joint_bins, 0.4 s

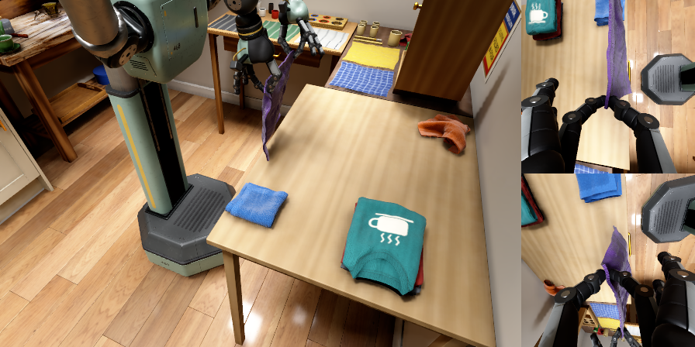R joints 146 38 -119 127 -60 28 5, 452 -123 1084, 19 17 -97, -98 10 -18, 0, tips 0 -11 145, 23 78 145, 0 7 148, -23 77 145. L joints 138 51 -113 130 -54 24 171, 450 106 1085, 20 -42 -89, -96 8 -25, 0, tips 0 8 145, 23 -78 145, 0 -7 148, -23 -86 142. Torso joints 675. Base. Camera 731 -833 1508, -27 66 -70, 92 39 1

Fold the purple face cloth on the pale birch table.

128 128 128 128 128 128 128 0 128 128 128 128 128 128 128 128 128 128 128 128 128 128 128 128 128 128 128 0 128 128 128 128 128 128 128 128 128 128 128 128 128 128 128 128
